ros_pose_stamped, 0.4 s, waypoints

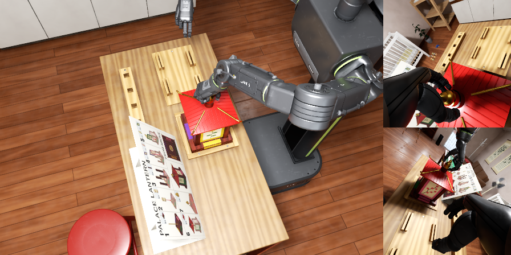R 464 -279 281, -1 0 -100, 36 93 0, 51, tips 13 8 105, 20 71 106, 5 71 105, -8 34 56, -18 33 50. L 473 25 263, -22 9 -97, -88 41 23, 37, tips 12 -14 105, 20 -64 105, 6 -64 105, -8 -33 55, -18 -32 50. Base. Camera 718 598 1296, -13 -42 -90, -96 28 1
right_pose: {position: {x: 0.4636, y: -0.2788, z: 0.2812}, orientation: {x: -0.184, y: -0.983, z: -0.002, w: 0.003}}
right_gripper: {position: 0.0506}
right_thumb: {thumb_x: 0.0126, thumb_y: 0.0077, thumb_z: 0.1049}
right_index: {index_x: 0.0196, index_y: 0.0709, index_z: 0.1056}
right_middle: {middle_x: 0.0053, middle_y: 0.0708, middle_z: 0.1053}
right_ring: {ring_x: -0.0083, ring_y: 0.0340, ring_z: 0.0555}
right_little: {little_x: -0.0176, little_y: 0.0331, little_z: 0.0501}
left_pose: {position: {x: 0.4732, y: 0.0253, z: 0.2628}, orientation: {x: 0.533, y: -0.838, z: -0.097, w: 0.067}}
left_gripper: {position: 0.0374}
left_thumb: {thumb_x: 0.0121, thumb_y: -0.0140, thumb_z: 0.1046}
left_index: {index_x: 0.0196, index_y: -0.0641, index_z: 0.1050}
left_middle: {middle_x: 0.0058, middle_y: -0.0638, middle_z: 0.1050}
left_ring: {ring_x: -0.0081, ring_y: -0.0335, ring_z: 0.0551}
left_little: {little_x: -0.0176, little_y: -0.0324, little_z: 0.0501}
base: {forward: 0.0000, left: 0.0000, turn_left: 0.000}

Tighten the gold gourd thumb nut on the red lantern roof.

right_pose: {position: {x: 0.4633, y: -0.2796, z: 0.2812}, orientation: {x: -0.184, y: -0.983, z: -0.001, w: 0.003}}
right_gripper: {position: 0.0505}
right_thumb: {thumb_x: 0.0125, thumb_y: 0.0074, thumb_z: 0.1048}
right_index: {index_x: 0.0196, index_y: 0.0710, index_z: 0.1056}
right_ring: {ring_x: -0.0083, ring_y: 0.0340, ring_z: 0.0554}
right_little: {little_x: -0.0182, little_y: 0.0331, little_z: 0.0495}
left_pose: {position: {x: 0.4743, y: 0.0253, z: 0.2638}, orientation: {x: 0.879, y: -0.462, z: -0.053, w: 0.103}}
left_gripper: {position: 0.0303}
left_thumb: {thumb_x: 0.0121, thumb_y: -0.0190, thumb_z: 0.1046}
left_index: {index_x: 0.0196, index_y: -0.0601, index_z: 0.1050}
left_middle: {middle_x: 0.0058, middle_y: -0.0588, middle_z: 0.1050}
left_little: {little_x: -0.0174, little_y: -0.0324, little_z: 0.0503}
base: {forward: -0.0001, left: -0.0001, turn_left: 0.000}
